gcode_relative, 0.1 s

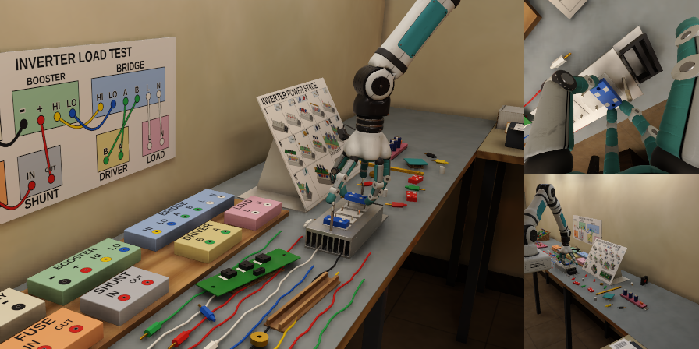R 467 360 81, -1 1 -100, -100 0 1, 42, tips 0 -44 147, 111 -36 130, 12 18 149, -13 18 150, -112 -36 129. Base. Camera 99 1610 523, 43 -85 -30, -89 -46 5

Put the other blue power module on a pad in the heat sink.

G91 G1 X-1.1 Y-1.0 Z-1.0 A0.4 B1.0 C0.5 S27.6
